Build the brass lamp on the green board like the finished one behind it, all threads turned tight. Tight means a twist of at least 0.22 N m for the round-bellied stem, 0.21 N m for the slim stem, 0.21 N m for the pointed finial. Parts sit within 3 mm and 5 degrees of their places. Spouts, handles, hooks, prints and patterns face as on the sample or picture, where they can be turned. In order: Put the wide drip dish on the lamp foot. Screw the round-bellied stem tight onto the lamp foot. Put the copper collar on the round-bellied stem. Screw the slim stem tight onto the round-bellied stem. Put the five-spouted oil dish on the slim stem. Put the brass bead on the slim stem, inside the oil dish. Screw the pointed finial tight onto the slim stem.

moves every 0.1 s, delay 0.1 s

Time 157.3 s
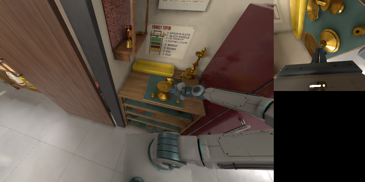C549 R566637370456565562533576444003e612553261

R504509494505493502500e518532488
R503509496504495502500e513526493
R501507498e509517496
R500504499
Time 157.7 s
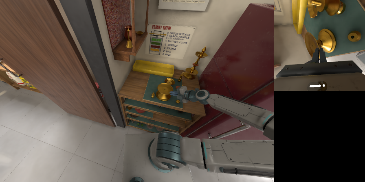C549 R568641367449560562537580453003e621566255

hold
hold
R501499500
hold
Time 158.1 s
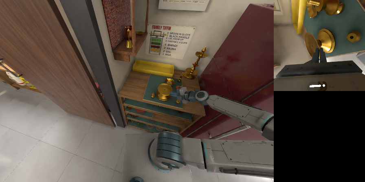C549 R568642367449560562537580453003e622568255

hold
R501502500500499501500
R502504501499499501500
R503504501498500501500
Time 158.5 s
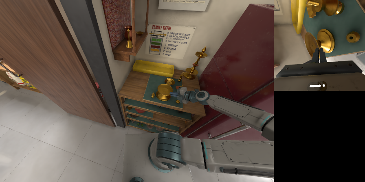C549 R569643367448560561537580453003e622569255

R502502500
R500502500
R500503500
R500504500
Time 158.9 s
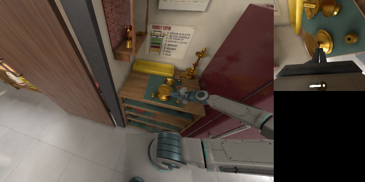C549 R569644367448561560537579451003e622569256

R500505500
R500506500
R500506500
R500504500
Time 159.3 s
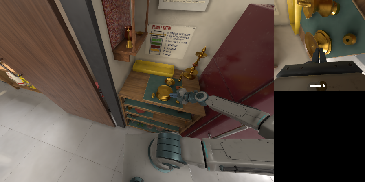C549 R569647367448561560537579451003e623571257

R500502499
R500501500
hold
R500499500
